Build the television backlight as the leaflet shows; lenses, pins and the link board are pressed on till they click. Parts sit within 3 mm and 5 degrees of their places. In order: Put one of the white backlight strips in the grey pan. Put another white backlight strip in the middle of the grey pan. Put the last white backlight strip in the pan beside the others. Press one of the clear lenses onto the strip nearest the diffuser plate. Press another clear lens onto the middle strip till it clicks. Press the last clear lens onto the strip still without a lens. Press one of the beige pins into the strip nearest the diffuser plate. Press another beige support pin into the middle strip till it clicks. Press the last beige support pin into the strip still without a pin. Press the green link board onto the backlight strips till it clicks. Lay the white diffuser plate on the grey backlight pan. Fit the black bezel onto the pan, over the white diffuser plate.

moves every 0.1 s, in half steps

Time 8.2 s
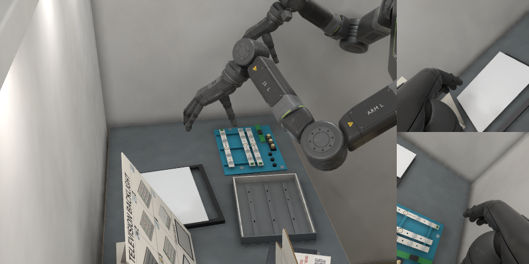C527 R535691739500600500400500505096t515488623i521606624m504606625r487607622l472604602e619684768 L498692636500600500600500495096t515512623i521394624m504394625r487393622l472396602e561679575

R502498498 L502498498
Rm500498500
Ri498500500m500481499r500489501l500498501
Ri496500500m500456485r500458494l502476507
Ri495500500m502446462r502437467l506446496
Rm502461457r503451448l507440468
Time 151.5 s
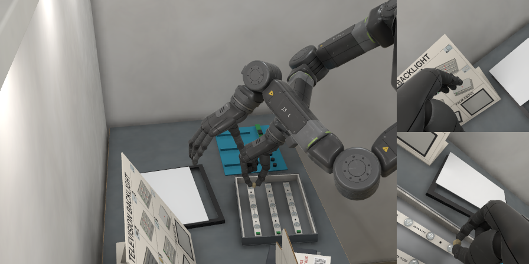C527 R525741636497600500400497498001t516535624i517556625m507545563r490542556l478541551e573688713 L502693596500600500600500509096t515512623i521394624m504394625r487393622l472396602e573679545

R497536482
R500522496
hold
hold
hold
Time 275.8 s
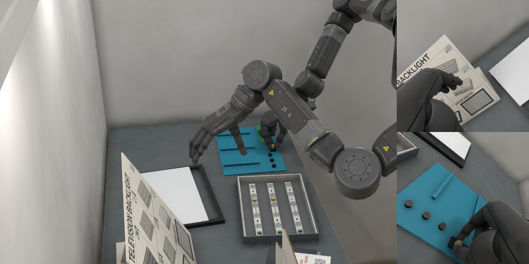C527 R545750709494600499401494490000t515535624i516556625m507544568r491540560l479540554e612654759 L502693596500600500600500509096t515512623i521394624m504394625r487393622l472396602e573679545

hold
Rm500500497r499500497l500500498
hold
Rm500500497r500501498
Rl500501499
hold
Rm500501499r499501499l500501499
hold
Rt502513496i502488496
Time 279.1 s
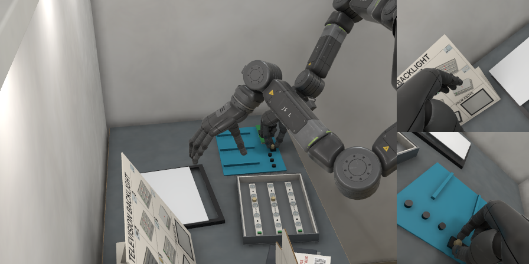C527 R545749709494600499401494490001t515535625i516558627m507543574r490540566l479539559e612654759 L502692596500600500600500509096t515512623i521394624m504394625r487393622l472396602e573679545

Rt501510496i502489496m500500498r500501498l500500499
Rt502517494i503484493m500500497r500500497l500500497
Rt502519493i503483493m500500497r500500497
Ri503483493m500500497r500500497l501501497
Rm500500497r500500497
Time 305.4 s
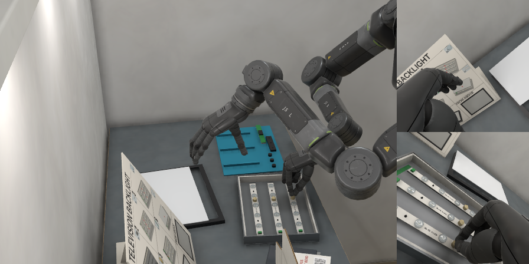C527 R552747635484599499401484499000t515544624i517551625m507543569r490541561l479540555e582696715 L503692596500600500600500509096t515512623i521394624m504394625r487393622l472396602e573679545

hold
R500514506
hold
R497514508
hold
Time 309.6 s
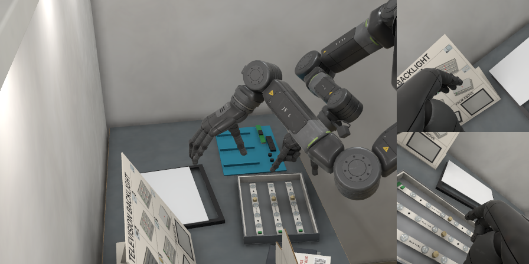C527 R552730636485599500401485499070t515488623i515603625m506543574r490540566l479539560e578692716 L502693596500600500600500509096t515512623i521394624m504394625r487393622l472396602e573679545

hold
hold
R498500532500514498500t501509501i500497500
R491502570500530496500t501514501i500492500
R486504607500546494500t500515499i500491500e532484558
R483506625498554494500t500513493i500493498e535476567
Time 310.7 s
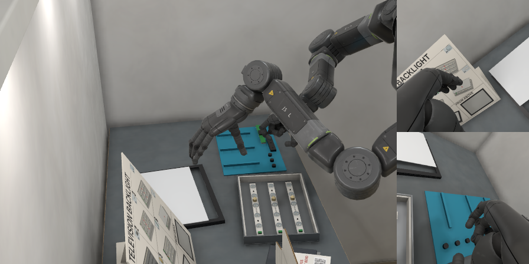C527 R546733678494600504418493557027t516518607i516577608m506543574r490540566l479539560e592682739 L502693596500600500600500509096t515512623i521394624m504394625r487393622l472396602e573679545

R480506639496560496500t500503500i500496500e540454551 L502498498
R479506643496562496500t500502500i500498500m500500499l500500499e539452547
R480508641494562496500t501500500m500501500l501500500e535454541
R480508641494560498500t500499499i500498499m500501500e532458534
R482514637494558498500t500502499i501496498m500500499r500500499l500500499e524466526
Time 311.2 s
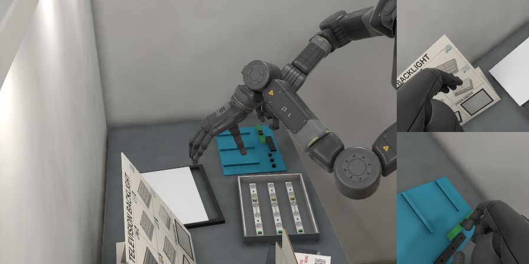C527 R540736716500600500461500592022t517521606i517572608m506544574r490540566l479539560e601671750 L502693596500600500600500509096t515512623i521394624m504394625r487393622l472396602e573679545

R485528621496552498500t500499500i500501500m500499500r500501500l499500500e517482515
R487542597496542500500t500503500i500498500m500499499r500500499l500500499e508496505
R492552558498526500500t500501501i499502501m500500501r500500501l500500501
R498552526
R504536504
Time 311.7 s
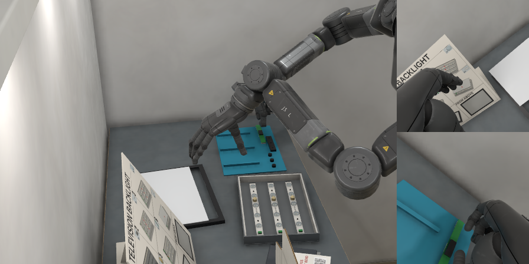C527 R537746736501600497490503599020t516523607i517571608m506543574r490540566l478539560e603670751 L502693596500600500600500509096t515512623i521394624m504394625r487393622l472396602e573679545

hold
hold
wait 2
R500496498
R500496496
R500496496
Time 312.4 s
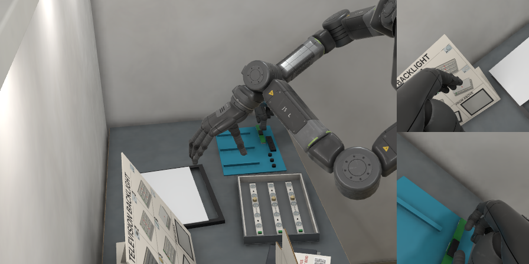C527 R538748736501600497490503599020t516523607i517572608m506544574r490540566l478539560e603671751 L502693596500600500600500509096t515512623i521394624m504394625r487393622l472396602e573679545

hold
hold
R502504496500502500500
R502512494500504500500
R505518492500504500500
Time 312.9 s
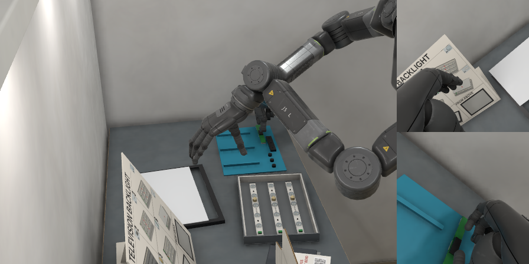C527 R537750736501600497491503600020t516523607i517572608m506544574r490540566l478539560e603672750 L502693596500600500600500509096t515512623i521394624m504394625r487393622l472396602e573679545

R505518492502504502500
R502518494
R502516496500502500500
R502512498
R502508498
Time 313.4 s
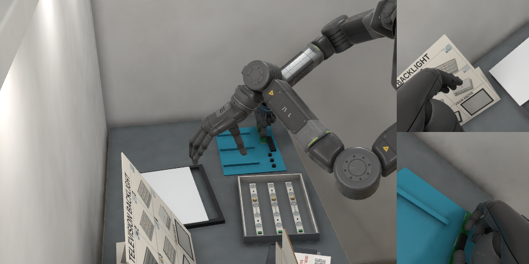C527 R538754735500600497493503600020t516523607i517572607m506544574r490540566l478539560e602675748 L502693596500600500600500509096t515512623i521394624m504394625r487393622l472396602e573679545

hold
hold
Ri500500501
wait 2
Rt501505500i501496501
hold
Rt500500499i500495501
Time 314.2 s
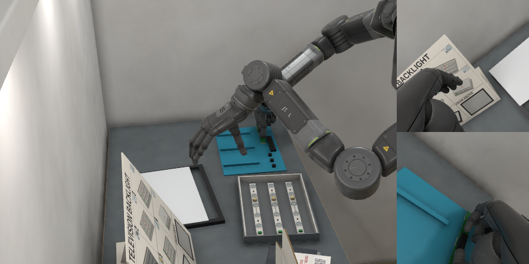C527 R538754735500600497493503600016t517525607i518568607m506544574r490540566l478539560e602675748 L502693596500600500600500509096t515512623i521394624m504394625r487393622l472396602e573679545

Ri500495500
Ri500495500
Rt500499500i500495500
R502500496
Ri500500501
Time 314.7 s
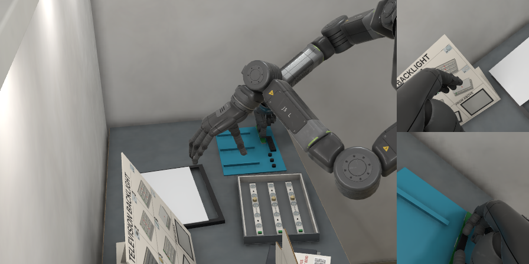C527 R538754735500600497493503600015t517523606i518563607m506544574r490540566l478539560e602675748 L502693596500600500600500509096t515512623i521394624m504394625r487393622l472396602e573679545

Rt500503499i500499499m500500499r500500499l501500499
Rt500505499i500498499m500500497r500500497l501500497
R502498498i501497499
R502494498i501495499m500500497r500500497l500500497
R502488500t500503499i501494498m500500497r500500497
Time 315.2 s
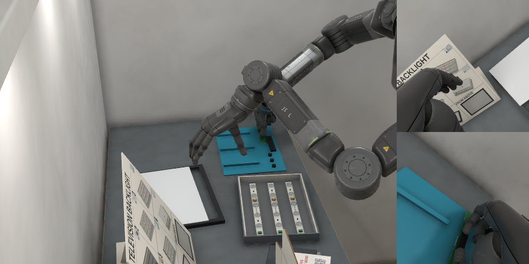C527 R538754735500600497493503600013t517526607i518564608m506544571r490540563l479539556e602675748 L502693596500600500600500509096t515512623i521394624m504394625r487393622l472396602e573679545

R502482500t500503498i501493497m500500497r500500497l500500498
R502478498t500504498m500500497r500500497l500501498
R502476496t500505497i501492496m500500497r500500497l501501498
R502462494
R501440490500496500500m500500497r500501498l500501498
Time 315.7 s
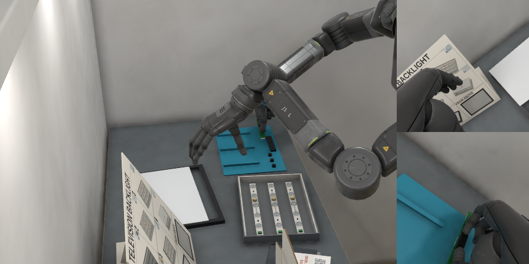C527 R538749735500600497493503600013t518526607i517565608m506544566r490540559l479540554e603673750 L502693596500600500600500509096t515512623i521394624m504394625r487393622l472396602e573679545

R501430462500488500500
R502436418500474500500
R501454378500462500500m500501498r499501499l500501499e471516480
R502476360500456500500e460532465
R501490354500456500500e453544454
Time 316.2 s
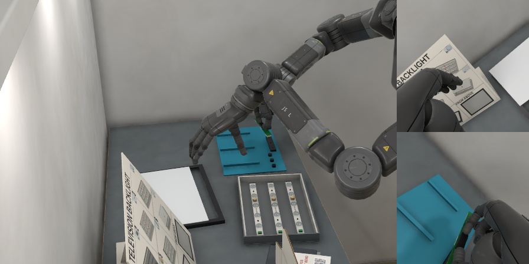C527 R538737711501600497467503594013t518526607i517565608m506545563r490542557l478542552e598673747 L502693596500600500600500509096t515512623i521394624m504394625r487393622l472396602e573679545

R503498354500456500500r500501499l500500499e452550446
R501498352500454500500e448550438
R503498356500454500500e449544432
R501498354500454500500e447540426
R503500356500454500500e448536420
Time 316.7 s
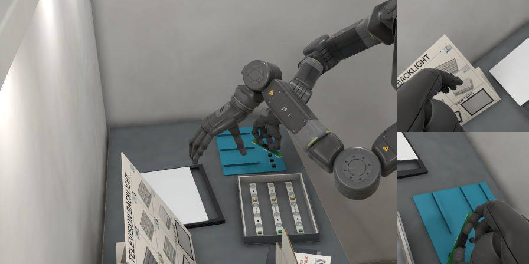C527 R538737676502600498434503576013t518526607i517565608m506545563r490542556l478542551e586685732 L502693596500600500600500509096t515512623i521394624m504394625r487393622l472396602e573679545

R501498354500454500500e448532414
R503498354500454500500e450526410
R503498354498456500500e453520406
R503498354498454500500e455514404
R501498354498454502500e459510403
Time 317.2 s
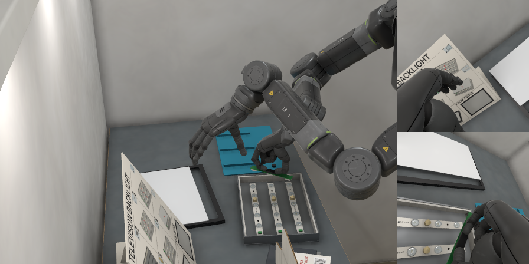C527 R538737641503600499411503545013t518526607i517565608m506545563r490542556l478542551e574691710 L502693596500600500600500509096t515512623i521394624m504394625r487393622l472396602e573679545

R501498356500454502500t498504497r500501499e463504401
R503500356500454500500e469500399
R502502358500454500500e473494400
R502512364498458500500e483494406
R501524380498462500500e492498415
